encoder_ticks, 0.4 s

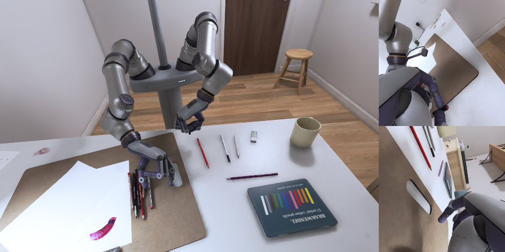R joints -1 77 29 31 30 -110, 832 -149 34, 64 -11 -76, 33 93 15, 40, tips 17 8 135, 26 93 136, 5 36 98, -11 30 88. L joints -14 67 48 22 52 -91, 662 2 58, 19 -5 -98, -3 100 -5, 0, tips 17 -41 113, 24 -58 113, 6 -32 80, -11 -28 71. Camera 1182 -85 542, -75 13 -64, 24 97 -9
2034,2926,2374,2398,2385,798,40,17,8,135,26,93,136,5,36,98,-11,30,88,1893,2805,2599,2295,2639,1009,0,17,-41,113,24,-58,113,6,-32,80,-11,-28,71

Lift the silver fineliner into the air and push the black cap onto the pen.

2036,2932,2364,2396,2389,800,40,17,8,135,26,93,136,5,36,98,-11,30,88,1903,2767,2651,2302,2632,992,0,18,-45,111,24,-56,112,5,-32,80,-11,-28,71
